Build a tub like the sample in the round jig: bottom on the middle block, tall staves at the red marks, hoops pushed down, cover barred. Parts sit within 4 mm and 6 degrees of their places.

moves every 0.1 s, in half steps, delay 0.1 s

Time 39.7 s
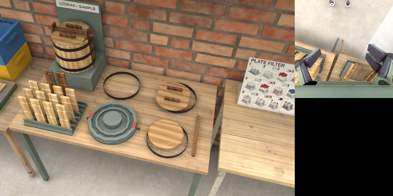C549 R290788444500600500401500487120e234761381

hold
B502498498
B506495492
B511489483
B517482473
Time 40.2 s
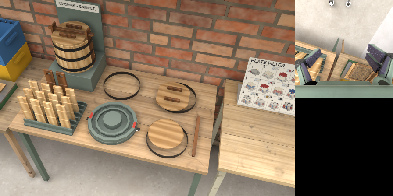C549 R293788445500600500401500488120e236761383

B522476465
B527471458
B531467451
B535462445
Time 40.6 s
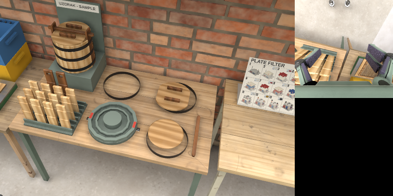C549 R316788459500600500400500498120e250761400

B539458439
B540455437
B542454434
B542452432
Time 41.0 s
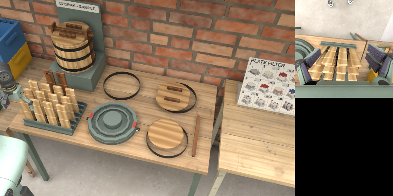C549 R357788475500600500401500516120e281761428

B543452430
B542453432
B542454433
B539456437
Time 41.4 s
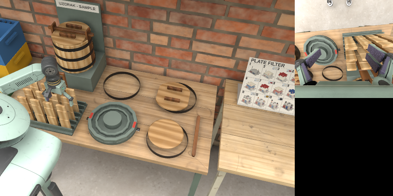C549 R405788485500600500406500534120e322761454

B536460442
B533464447
B530469454
B525474461
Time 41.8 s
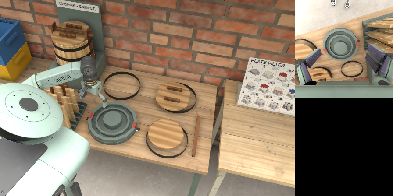C549 R447788486500600500413500549120e360761469

B520479469
B515485477
B509491487
hold
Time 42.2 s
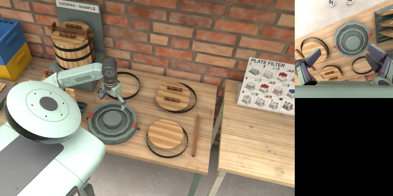C549 R468788484500600500417500556120e383761475

hold
hold
hold
hold
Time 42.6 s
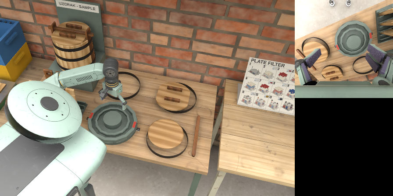C549 R468788484500600500417500556120e385761475

hold
hold
R521476503501498492460
R544448505502496480460
R569410501501492467460
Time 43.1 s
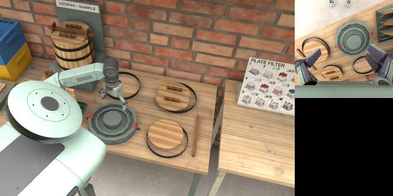C549 R469787484502600500417501556119e385760475

R584384497499490459460e532470507
R587366488494492453460e534468505
R581358478487494451460e532474507
R568356468478496450460e530482511
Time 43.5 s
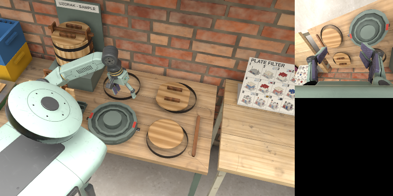C549 R485765484528596500418524551088e392755477

R558352463473500450466e529488512
R543352458466504451500e531494515
R529348454456510451500e534500518
R512344453447516453500
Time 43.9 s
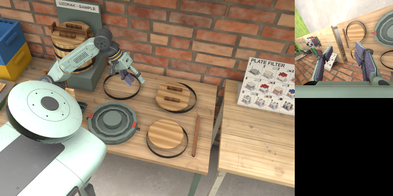C549 R497735476558580484431559543060e399751479

R498344454438524458500
R480344459425536462500
R467358470420546468500e570530545
R454372487418558478500
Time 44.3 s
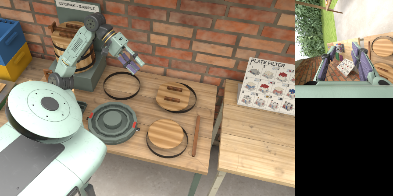C549 R497704467571546446457588520046e409753485

R452396502423566487500
R453418519427576494500
R461442534432582500500
R470466542443586504500
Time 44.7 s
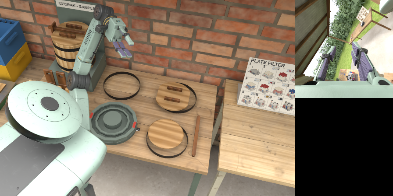C549 R487681466540499408467593485046e429760494

R479484547450592503500e630558513
R492506552459596504500
R504524554466598500500
R522542550472602495500
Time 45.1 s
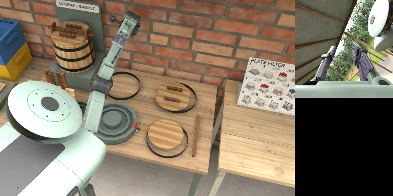C549 R483677475481466408451585478046e454771497

R539558543478604490500e647564456
R560574533481602484500
R577588526482600482500
R598602516482598479500
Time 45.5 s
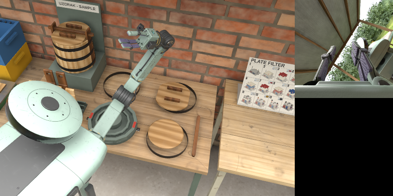C549 R489687485427456448448585501046e483783489

R609610504482592476500e629566387
R614616489482586476500e627574359
R615618478482576479500e616576340
R610616466483566480500e589572337
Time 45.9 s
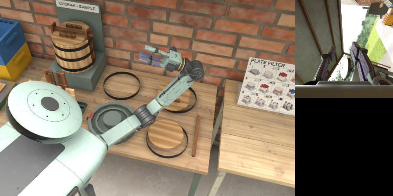C549 R510708486407466510468593517046e510798466

R605616457482560482500e566562338
R598614448482554482500e546554342
R597618441480550483500e529550341
R589620435481544484500e514546354
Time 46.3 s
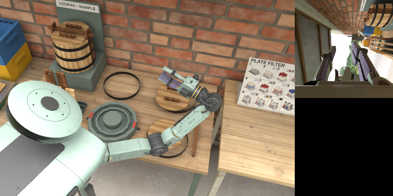C549 R532732478417481552487598515046e524812433

R580620431483538486500e498544362
R572626428481536487500e486544364
R564628427482532489500e476542370
R554632428484526490500e468542385
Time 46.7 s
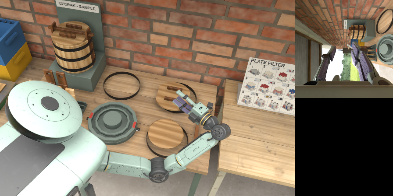C549 R548757464434496575499600505046e525821404

R545638433485522492500e459546400
R533646443486516493500e457548419
R523652454488510495500e454546431
R520654462e457538444
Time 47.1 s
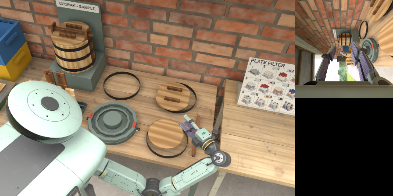C549 R558785450447507585504600494046e517831384

R523654465496502498500e462534459
R524650466497502500500e471526469
R524652466e477514473
R515630471499500498500e486510483
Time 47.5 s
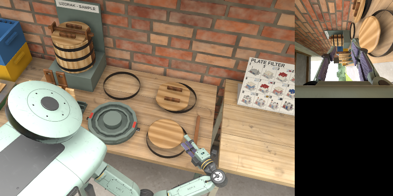C549 R562816443449510586505600491046e509839375

R504602483499498498500e491506492
R494568505e492508494
R485544523e489512496
R480530533e486522502
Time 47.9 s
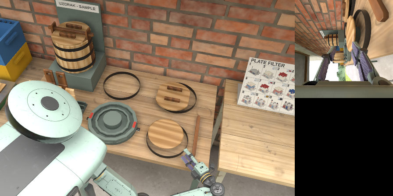C549 R563839440449510585505600491046e506841372

R477532535e485526505
R480530533
R485522526
R492510515
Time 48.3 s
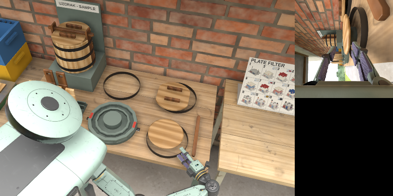C549 R559845447449511585505599491046e503846373

R497504505
hold
hold
Re502490490
Re506472474
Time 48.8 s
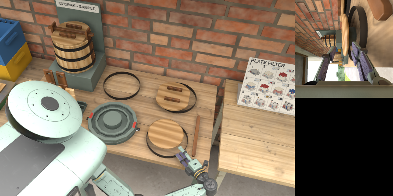C549 R558846448449511585505599491046e502847374

Re512454461
Re512444458
Re514442464
Re515438466
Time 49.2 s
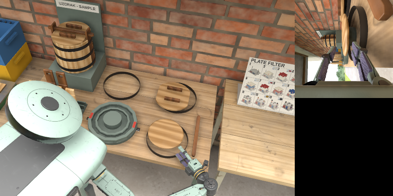C549 R558846449449511585505599491046e504839367

Re518434472
Re517432477
Re517430483
Re521430490
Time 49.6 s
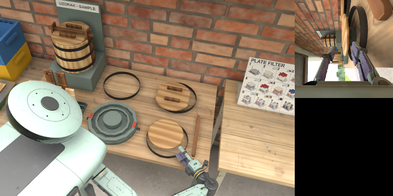C549 R558846448449510585505599491046e507826361

Re520430496
Re520430502
Re519430507
Re516450510
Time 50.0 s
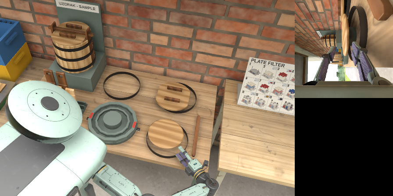C549 R558847448449510585505599491046e511812360

hold
hold
hold
R495502515
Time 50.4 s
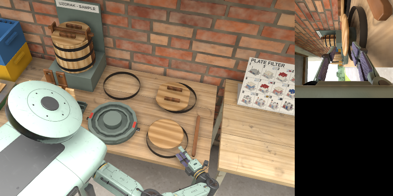C549 R558847448449511585505599491046e513806362

R489502528500498500500
R483504536
R483504536
R480504535
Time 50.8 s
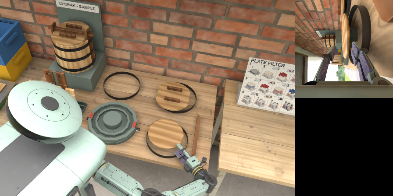C549 R556847454448511585505599491046e514806362

R479504534
R481504530
R485502523
R493502514
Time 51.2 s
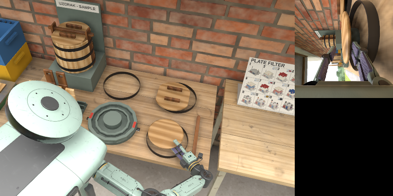C549 R552848460448511585505599491046e514807363

hold
hold
R500500500500500500460
R500500500500500500460
R500500500500500500460
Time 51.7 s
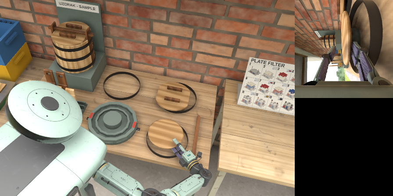C549 R552848462448511585505599491046e514807363

R500500500500500500460
R500500500500500500465
hold
hold
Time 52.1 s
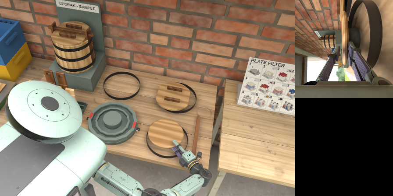C549 R552848462448511585505599491018e514807363

hold
hold
hold
R500496500e499492498
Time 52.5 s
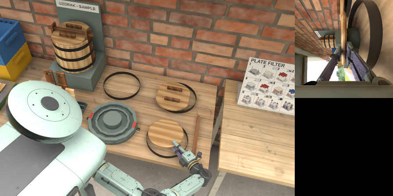C549 R552848462448511585505599491014e514807363

R500478500e499482496
R500460500e499472493
R500448497e498470491
R499450498e499476493
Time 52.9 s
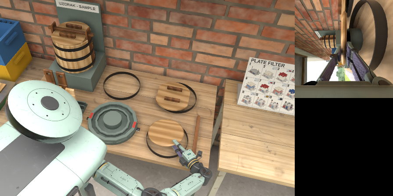C549 R552844462448512585506599490013e514804362

R500466500504500502500
hold
R500496500
hold
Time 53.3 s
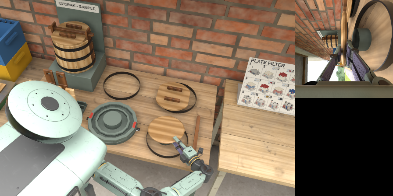C549 R551838462448511585506599491014e513800361

hold
hold
R480498507501498502500
R453498516501496502500
R424496525501494502500
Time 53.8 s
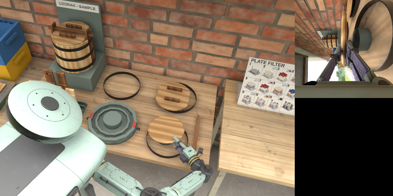C549 R550837462448510585505599491014e513800360

R404496532503492500500e481488474
R392496537503492500500
R392496537501492502500
R389498537501490502500
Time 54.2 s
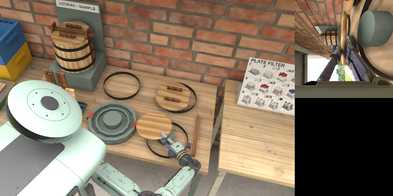C549 R532837469445510583506599492014e510798355

R388498538501490502500
R392502537504492502500e499502498
R398504535505492503500e503506503
R394504536505492503500e504520507
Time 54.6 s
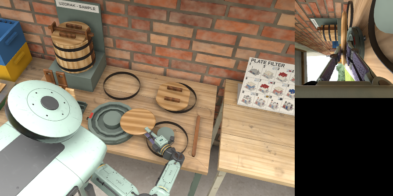C549 R510837476440510579506600492014e508798353

R397504536504492505500e505528509
R398506535504492505500
R404506532505492503500
R420504526505492503500
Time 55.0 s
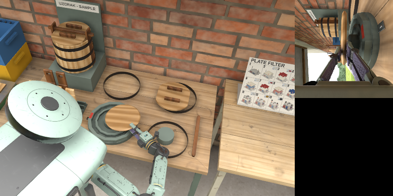C549 R489838484436507576505600495014e509802355

R442504521
R468502512
R488500505
hold
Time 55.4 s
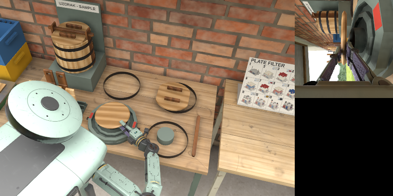C549 R476839488433505574504600497014e511806358

hold
hold
R499512498
R500524497501498502500
R500526497
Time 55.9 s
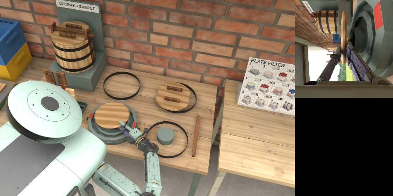C549 R476840488433505574504600497014e511807358

R500520500500500500524
R500512500
hold
hold
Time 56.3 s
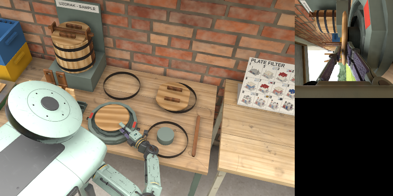C549 R476844488433505574504600497021e511809358

hold
hold
hold
R498504501492500494500
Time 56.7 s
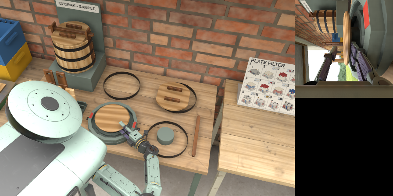C549 R476844488433505574504600497038e511809358

R497506505484500487500
R497508505483500486500
R500506503487500488500
R509500489491500492500
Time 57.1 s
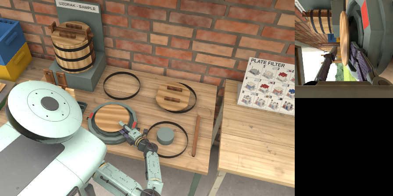C549 R476845489433515573510599489037e513802360

R523496475
R533490464
R534490463
R528492468
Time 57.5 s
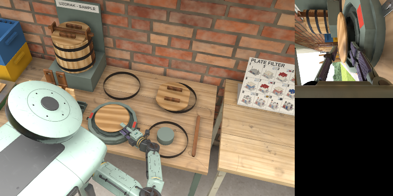C549 R479845484434521572514598484038e512795358

R522490476501498502494
R517472483
R511452491502498499500e493460495
R498438504502488496500e506452510
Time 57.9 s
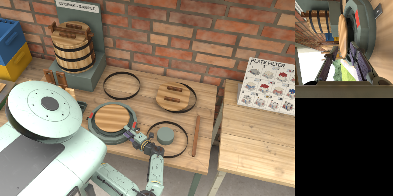C549 R485842479434520572513598485033e508793354

R488438520504476489500
R472448548506456482500
R458462570509440477500
R447470582509432474500
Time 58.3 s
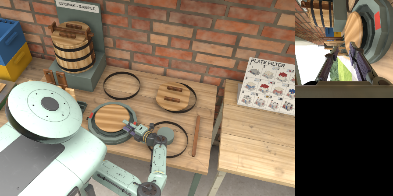C549 R482829483424524561523597490032e514783362

R447472585509430471500e558462687
R445470587510430468500
R447470585510432465500
R447470585511434464500
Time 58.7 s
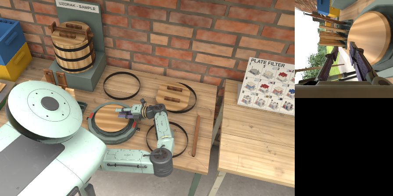C549 R472823500410539521542590512032e526777400

R443470584512436461500
R433470576513436460500
R424468562515438459500e436462652
R413466546519440457500e434472625
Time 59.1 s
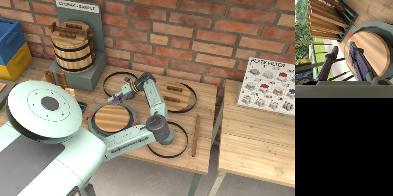C549 R461817517422561485551575541032e521768437

R406468528520444456500e435484606
R394466512525446455500e435484590
R384464502529450457500e432478577
R378464496534454460500e427472568
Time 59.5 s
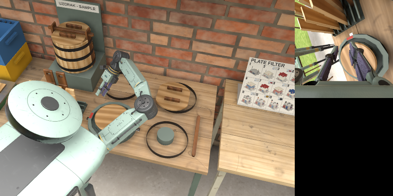C549 R442810524455584469548552571032e507764461

R383466495535462464500e424470559
R383464495538466467500e420474558
R385466495539470472500e419478553
R405472497533478480500e433488542
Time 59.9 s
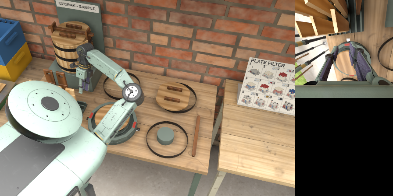C549 R417803523487598483534520592032e491758474

R431478499524486488500e450488527
R465488499513494494500
hold
R500502500
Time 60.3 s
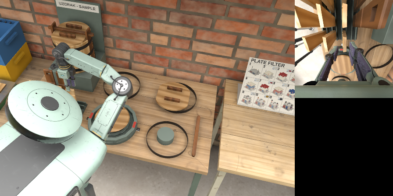C549 R402798523500600500524500597032e480755480

hold
R500500500
hold
hold
hold
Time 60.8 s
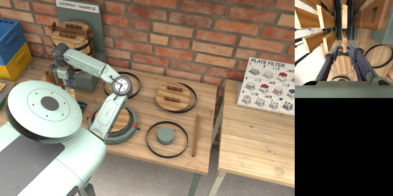C549 R402798523500600500524500597032e480755480

R495522504500498500500
R494544508
R495570507
R497582503
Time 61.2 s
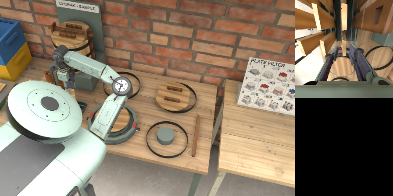C549 R401804524500600500523500597032e480757481

R499590498
R500586500
R500564500
R500544500
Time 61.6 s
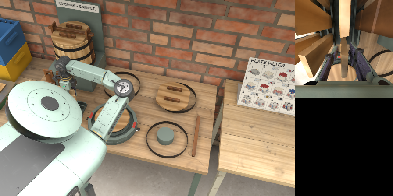C549 R401822524500600500523500597032e482764484

R500520500
hold
hold
R500500500500500500468
hold
